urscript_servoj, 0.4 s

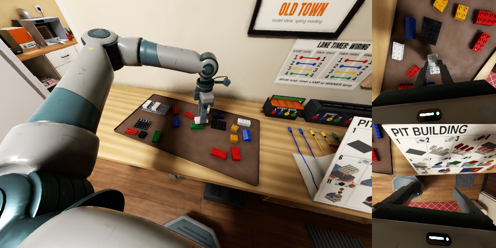R joints -6 118 23 119 -58 89 -144, 415 -437 253, 0 0 -100, 0 -100 0, 128. L joints 105 33 -105 106 101 -80 12, 581 139 70, 0 0 -100, -85 -53 0, 30. Torso joints 652. Base. Head 23 46. Camera 129 31 499, 64 28 -72, 39 -92 0
servoj([-0.0991, 2.0660, 0.3993, 2.0686, -1.0063, 1.5618, -2.5203]) # right
rq_move(0) # right
servoj([1.8395, 0.5729, -1.8271, 1.8505, 1.7570, -1.4016, 0.2176]) # left
rq_move(194) # left
set_torso([0.652])
set_base([0.000, 0.000, 0.0000])
set_head([0.4025, 0.7945])

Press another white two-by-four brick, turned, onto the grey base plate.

servoj([1.8796, 0.7384, -1.8890, 1.8090, 1.7672, -1.4135, 0.4339]) # left
rq_move(255) # left
set_base([0.000, 0.000, 0.0003])
